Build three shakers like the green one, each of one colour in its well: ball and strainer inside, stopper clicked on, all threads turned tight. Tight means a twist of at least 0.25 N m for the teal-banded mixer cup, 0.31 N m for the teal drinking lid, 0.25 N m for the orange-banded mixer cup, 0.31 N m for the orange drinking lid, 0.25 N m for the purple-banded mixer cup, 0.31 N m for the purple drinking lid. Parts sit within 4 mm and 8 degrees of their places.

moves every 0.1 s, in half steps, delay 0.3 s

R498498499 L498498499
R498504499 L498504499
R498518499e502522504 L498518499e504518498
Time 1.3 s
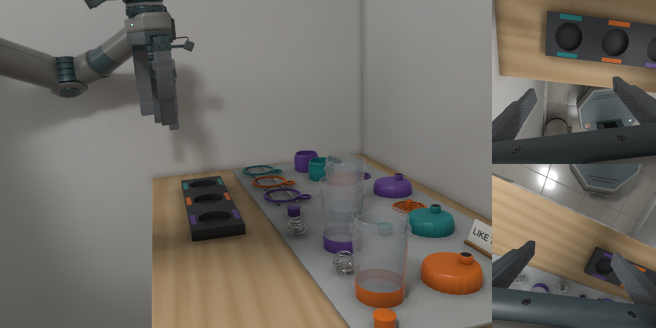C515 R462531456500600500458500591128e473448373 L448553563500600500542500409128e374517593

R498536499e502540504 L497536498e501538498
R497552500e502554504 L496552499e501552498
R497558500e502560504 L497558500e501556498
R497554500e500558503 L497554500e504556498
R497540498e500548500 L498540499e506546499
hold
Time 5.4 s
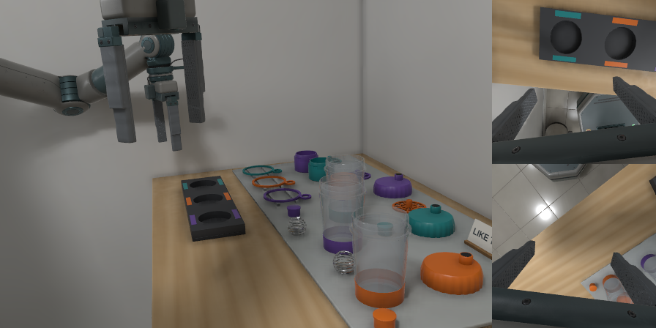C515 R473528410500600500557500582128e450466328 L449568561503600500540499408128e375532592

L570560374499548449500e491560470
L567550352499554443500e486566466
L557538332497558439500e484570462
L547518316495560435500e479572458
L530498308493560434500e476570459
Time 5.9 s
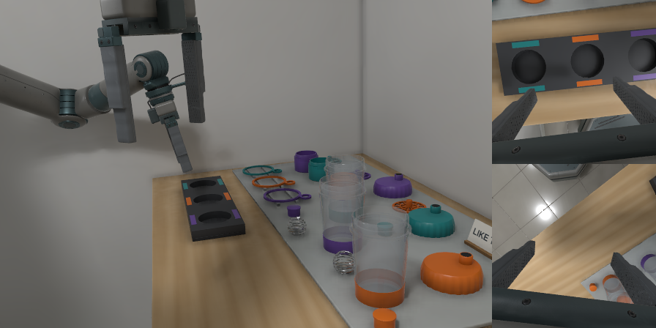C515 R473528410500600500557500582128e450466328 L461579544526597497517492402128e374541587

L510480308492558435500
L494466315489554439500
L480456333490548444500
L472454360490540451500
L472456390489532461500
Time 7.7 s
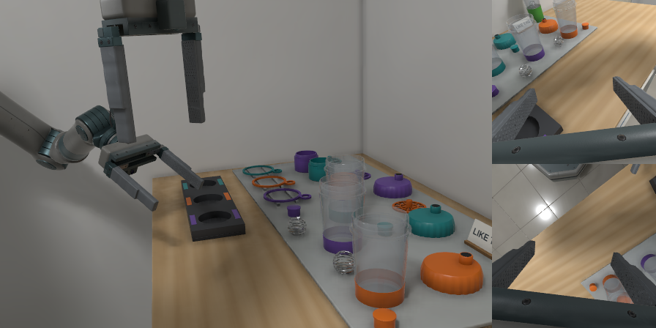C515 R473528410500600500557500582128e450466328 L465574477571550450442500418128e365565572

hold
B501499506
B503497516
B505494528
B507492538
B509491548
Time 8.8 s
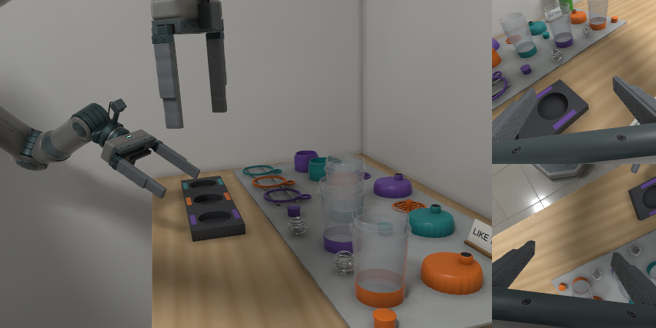C515 R485528438500600500539500592128e480466354 L462574502580550466461500408128e344565574

B514485577
B514486576
B514486573
B513487569
B511488563
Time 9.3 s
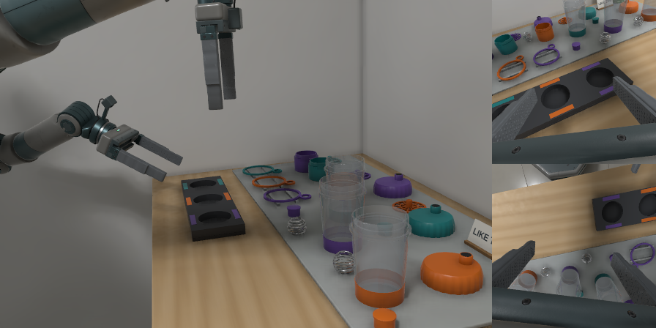C515 R491528475500600500513500599128e506466388 L453574531586550488486500401128e323565571

B510490555
B508491547
B507493537
B505495526
B503497515
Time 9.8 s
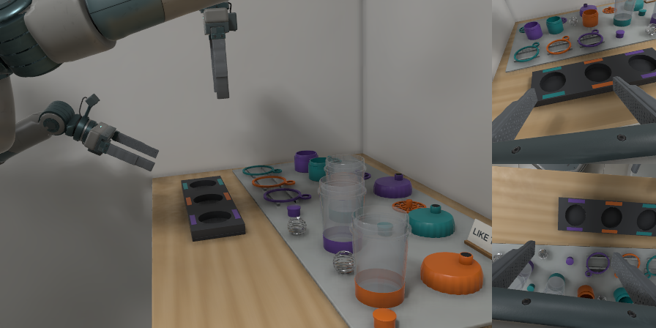C515 R488528510500600500489500599128e524466431 L438574555586550509511500401128e301565562

hold
hold
hold
hold
hold
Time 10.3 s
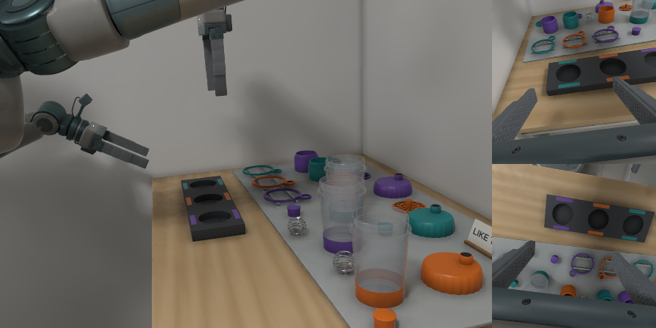C515 R486528519500600500482500598128e528466446 L432574561585550515518500402128e294565558

R508508509500512500500
R523518523500526500500
R547538544500552503500
R571556565500574503466
R590572583502594504500e501520538
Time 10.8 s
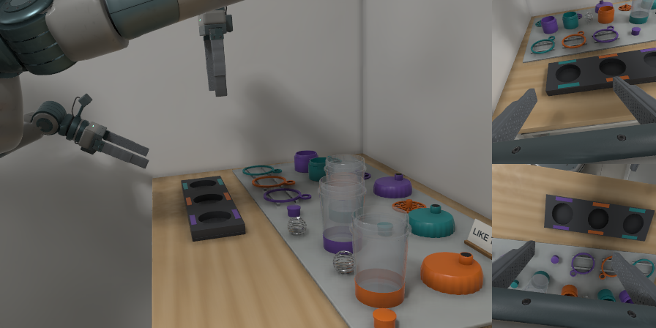C515 R487529520500600500485500599128e528466446 L432574561585550515518500402128e294565558

R598580592502604504500e498516549
R605584597503608502500e496516558
R606584598504610501500e494522566
R608584599504610501500e491522574
R608586599506612499500e487528581
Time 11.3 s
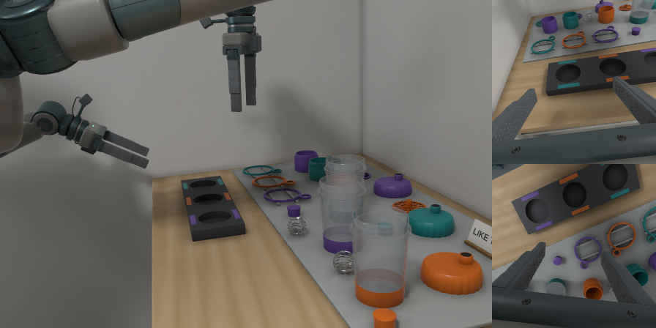C515 R503542535497600500542501591094e528470452 L433574561585550515518500402128e294565558

R609586600506612499500e482532588
R609584600507612498500e477534598
R609584600507610498500
R608582599508610496500
R603578593508604496500
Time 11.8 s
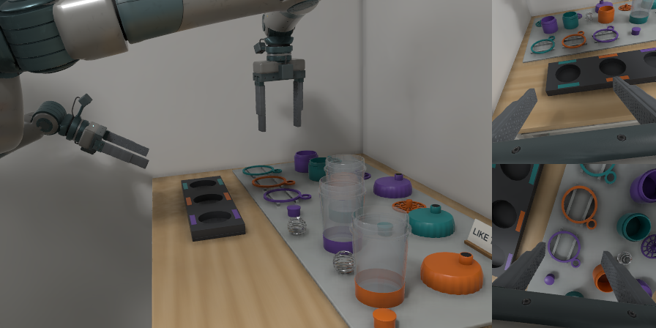C515 R526560556497600504594502533094e526474467 L432574561585550515518500402128e294565558

R595572586506598495500
R577558570506580495500
R556542551505558494500
R532524530504536495500
hold
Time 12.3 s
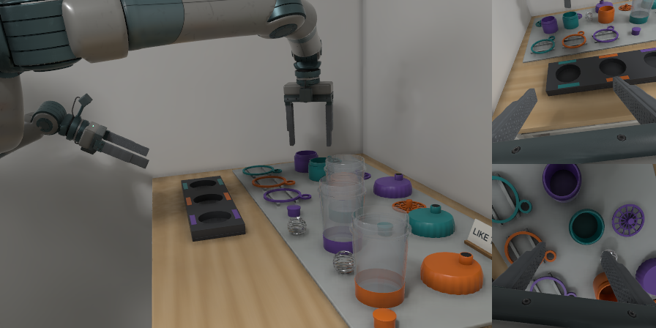C515 R548577575502600507591501460094e519485490 L432574561585550515518500402128e294565558

hold
hold
hold
hold
hold
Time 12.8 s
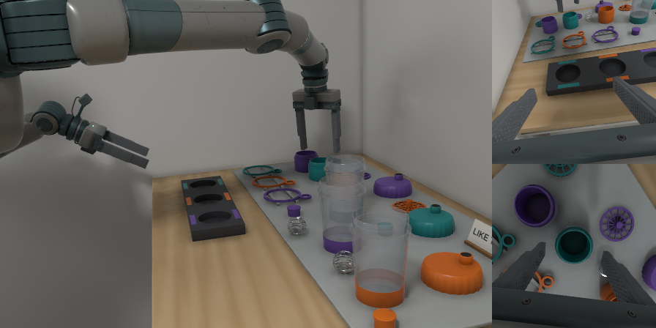C515 R554582580506600508581500441094e513492501 L432574561585550515518500402128e294565557

hold
R497494498
hold
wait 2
R499508502
R500524503
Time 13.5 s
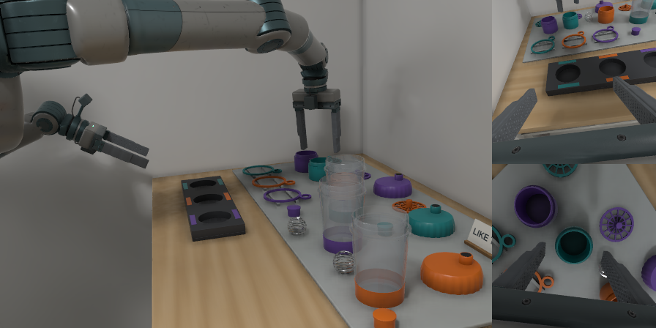C515 R554582580506599508581500441094e513492501 L432574561585550515518500402128e294565558

R500550503
R499568502
R497568500
R497554498
R497532498
R497516498
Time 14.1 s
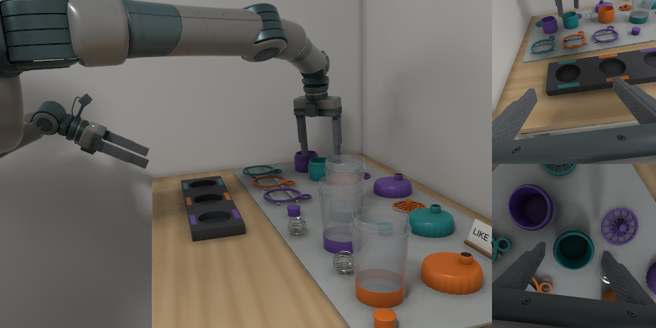C515 R555589581506599508581500441094e510498504 L432574561585550515518500402128e294565558

hold
R495500496500500500476
hold
hold
hold
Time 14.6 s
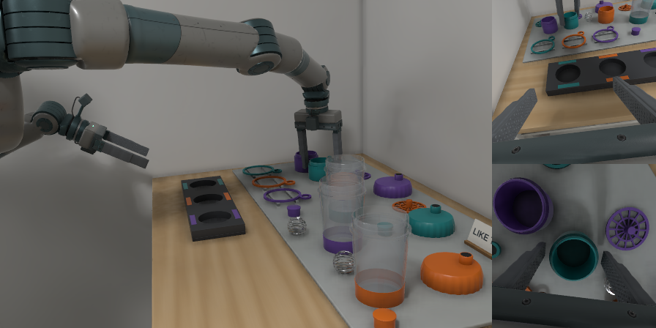C515 R555597581506599508581500441094e508504506 L432574561585550515518500402128e294565558

R495494496
R492480497
R482466496
R455460493501498498500
R423466488500496500500
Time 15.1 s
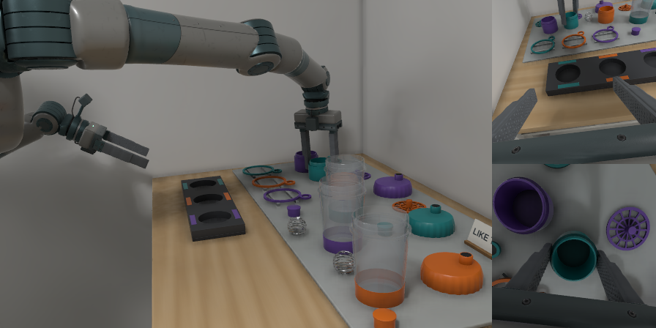C515 R555597581506600508581500441073e508504506 L432574561585550515518500402128e294565558

R393472485502494501500e532438459 Le503498502
R367478483500492503500
R345482481499490502500
R334486480499490502500
R329488479499490502500e502474494
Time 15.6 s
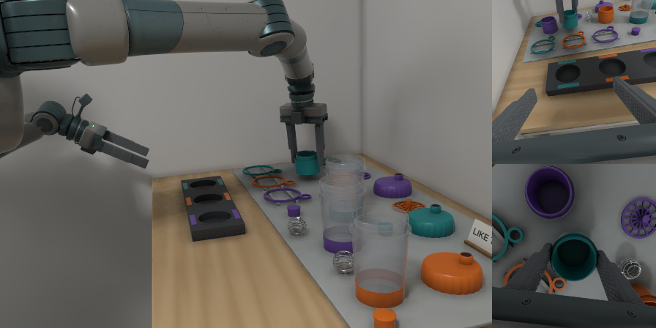C515 R540590580506599509583500444073e515491497 L432574561585550515517500402128e294565558

R329490479499490502500e496486505
R329492479499490502500
R328492480499490502500
R329494481499492502500
R332494481500492503500
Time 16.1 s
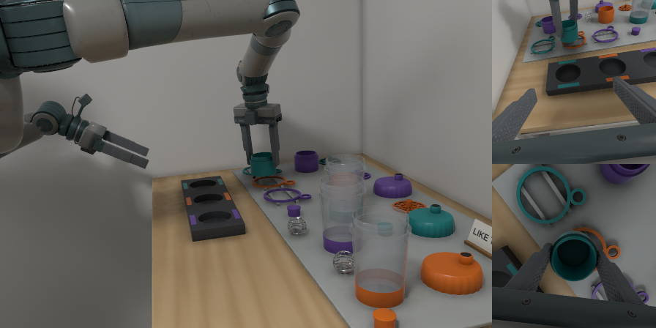C515 R509589577506599509586499449073e516484495 L432574561585550515517500402128e294565558

R348496481500492503500e465488549
R380498485500492500500e466494547
R417498489e471494538
R453498492
hold
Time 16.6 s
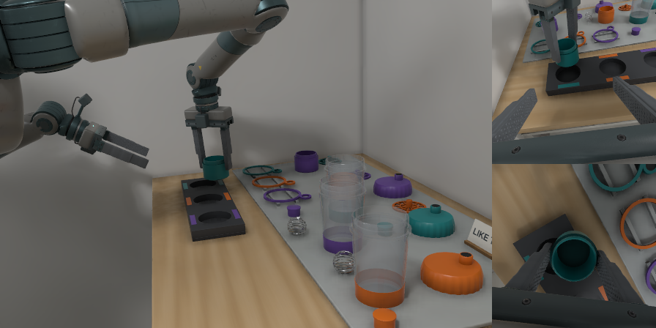C515 R475588574505599510589500455073e512481502 L432574561585550515517500402128e294565558

hold
hold
hold
hold
hold
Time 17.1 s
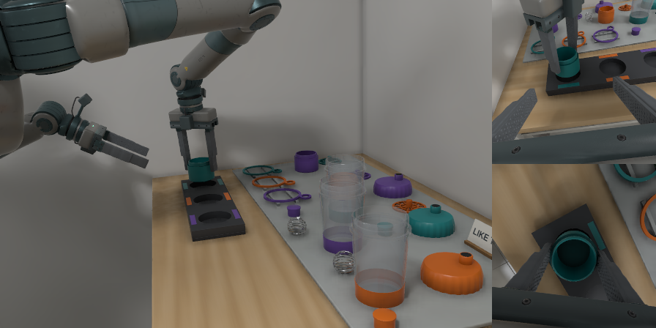C515 R467588573505599509590500456073e508480506 L432574561585550515517500402128e294566558

R500498500
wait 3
R498510499
R498522499
R498532499
R500536497
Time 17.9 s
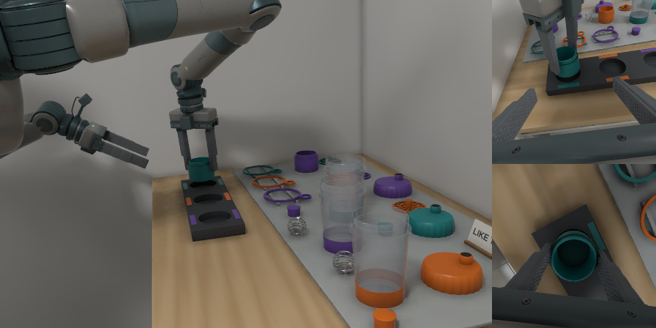C515 R467588573505599509590500456073e508481506 L432574561585550515518500402128e294566558

R500536497
R497532498
R497520498
hold
hold
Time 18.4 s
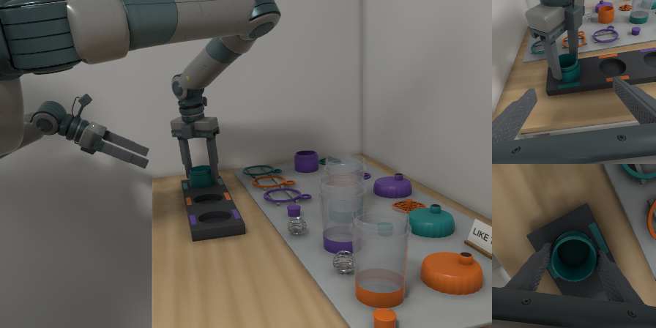C515 R468595573505599509590500456073e508484507 L432574561585550515518500402128e294566558

R498500499500500500519
hold
R498498499
hold
R498492499
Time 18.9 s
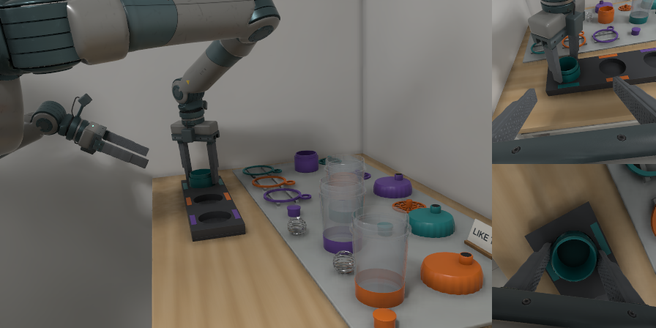C515 R467597573505599509590500456092e507486508 L432574561585550515518500402128e294566558

R500476497
R505456496
R530434488
R564424476499498502500e536460447
R606434458496496502500e551466421
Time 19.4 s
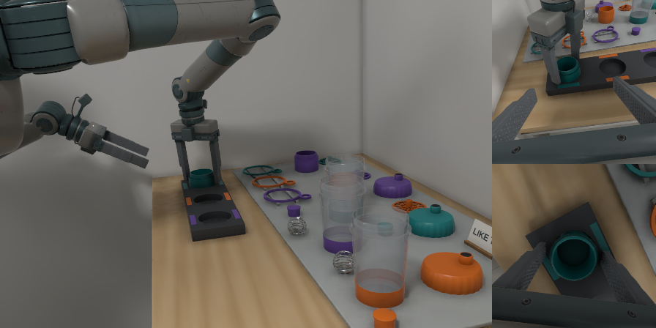C515 R468594573505599509590500456092e508485507 L432574561585550515518500402128e294566558

R636452449496496502500e559476401
R661474440494496501500e557496397
R672490436493496499500e551506398
R673494437491496498503e540510412
R666486439493496499503e534508417
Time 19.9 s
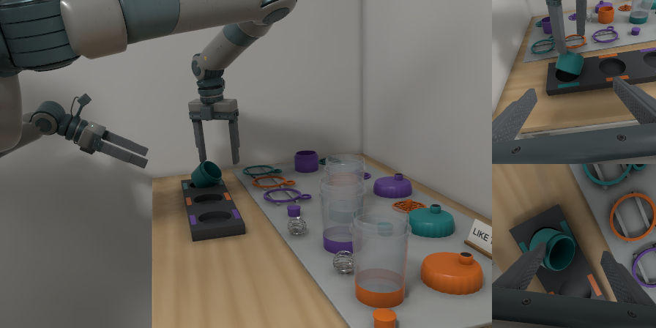C515 R484581567502600509591502458093e516478494 L432574561585550515518500402128e294565557

R663486437e528510428
R662488438496496499500
R662490438496496499500
R663494440494496501500
R662500441494496501500
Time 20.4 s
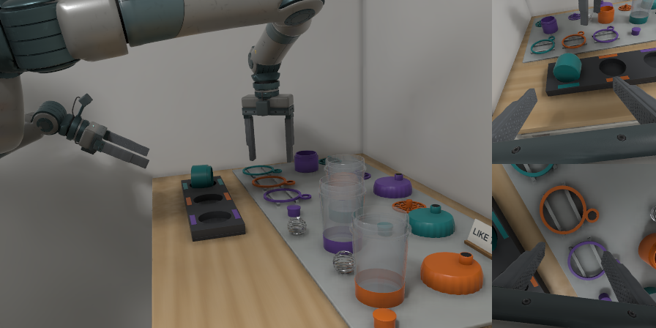C515 R520580554501600504592501461095e525480474 L432574561585550515517500402128e294565558

R653504444
R620510454496496499500
R584512467
R545508482
hold
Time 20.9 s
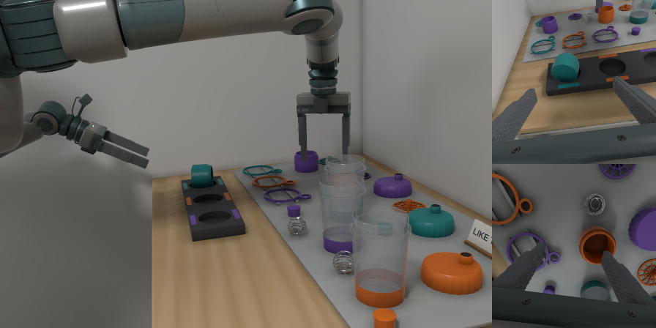C515 R554580542499600501593501463095e528484464 L433574561585550515518500402128e294565558

hold
R498498499
hold
hold
hold
hold
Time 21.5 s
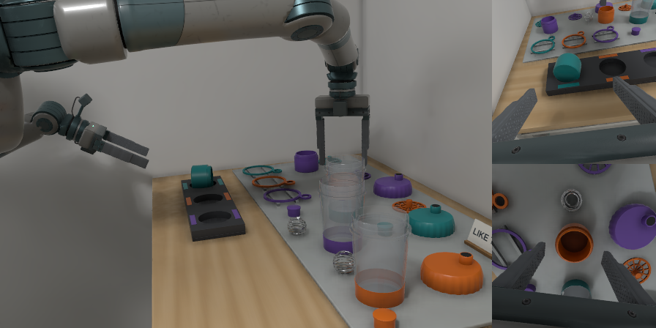C515 R562582538500600500593500464095e528487465 L432574561585550515518500402128e294565558

hold
R496496499
hold
hold
R497496498
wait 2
R498510499e496502515
R498524499
R500550500
R497566500
R498568499
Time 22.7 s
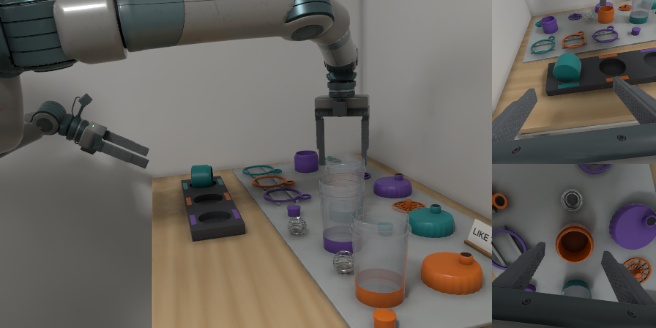C515 R562583538500600500593500464095e528487466 L432574561585550515518500402128e294565558

R498552499
R497532498
R497516498
hold
R497500500500500500475
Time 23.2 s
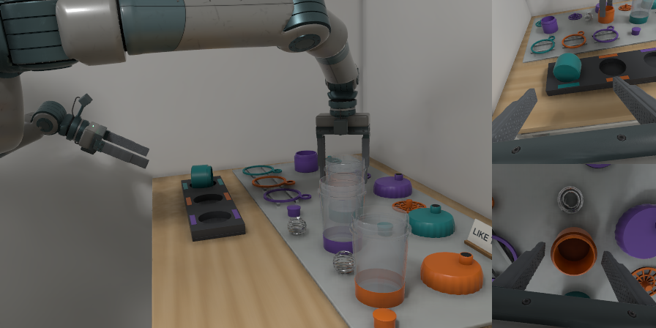C515 R562595539500600499593500464095e527492469 L432574561585550515518500402128e294565558

R497498500
hold
hold
R496494499
R491480498
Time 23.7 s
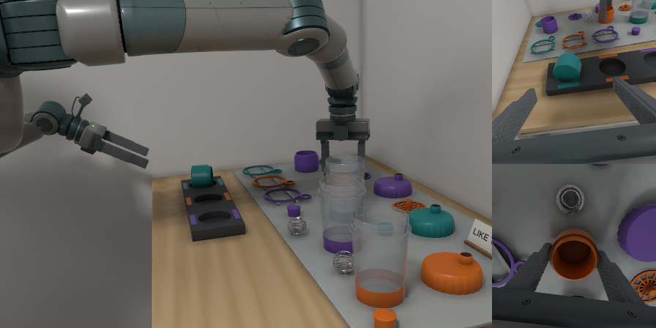C515 R562597539500600500593500464074e527493470 L432574561585550515518500402128e294565558

R480464497
R438456498
R393456498
R356462497e509478459
R337468498e506482466
R330476497e502484484
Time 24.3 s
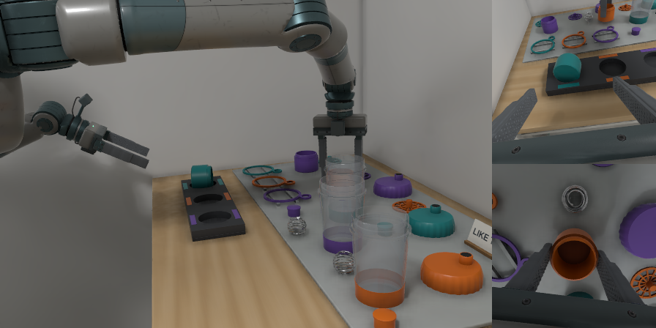C515 R559593539500600500593500464073e527491467 L433574561585550515517500402128e294565558

R327480497
R326484496
R324486498
R324490498e489486547
R324492498
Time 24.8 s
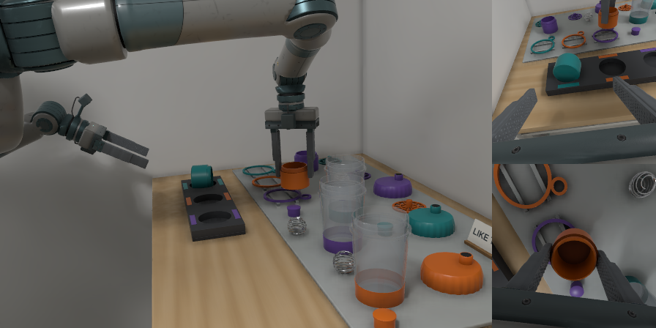C515 R524587539501600500593499464073e529485461 L432574561585550515517500402128e294565558

R328498496
R338504496
R371510496e474502576
R408514497
R448512498
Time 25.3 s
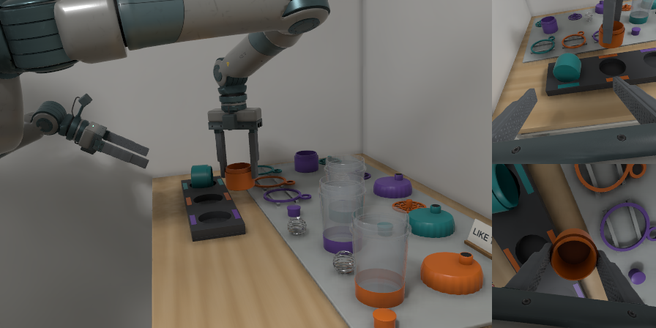C515 R488586539501600500593499464073e525484474 L432574561585550515518500402128e294565558

hold
hold
hold
hold
R497508498
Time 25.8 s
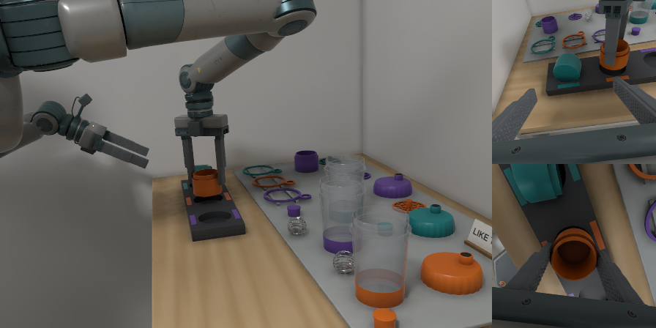C515 R473588539500600499593500464073e523484481 L432574561585550515517500402128e294565558

R497520498
R498532499
R498536499
R498536499
R498530499
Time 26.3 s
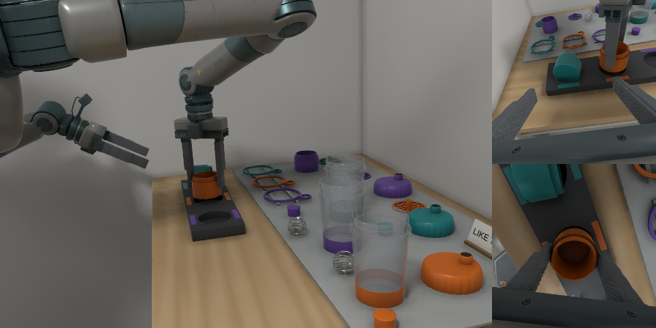C515 R473590539500600500593500464073e523485481 L432574561585550515518500402128e294565558

R497520498
hold
hold
hold
R498500499501500498519
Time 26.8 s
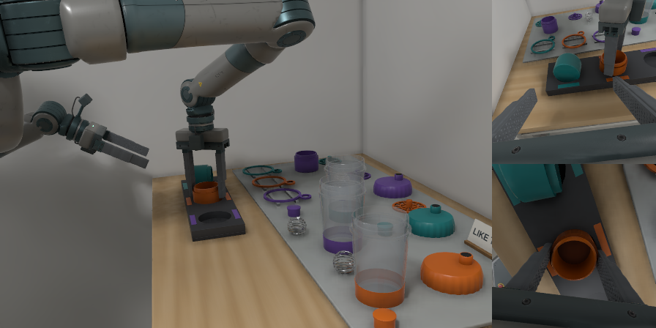C515 R473597539500600499593500464073e522489483 L432574561585550515518500402128e294565558

R498494499
R498478499
R502458501
R521438519503500500500e504466488
R545428540507500498500e506460482 Le502500501
R577438570511500496500e505468484
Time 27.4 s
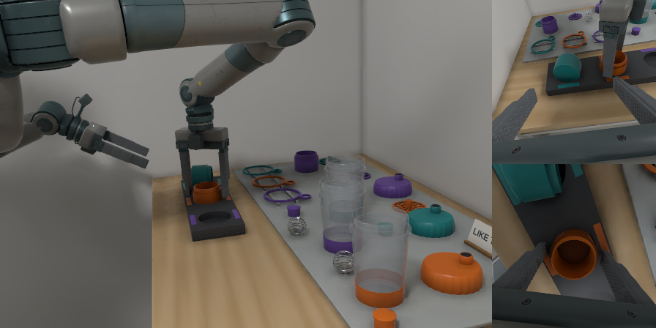C515 R473595540500600500593500464092e523488482 L432574561585550515518500402128e294565558

R601458591514500495503e503484490
R619472608516500495500e499494502
R625482613518500494500
R627486614519500492500
R627488614519500492500
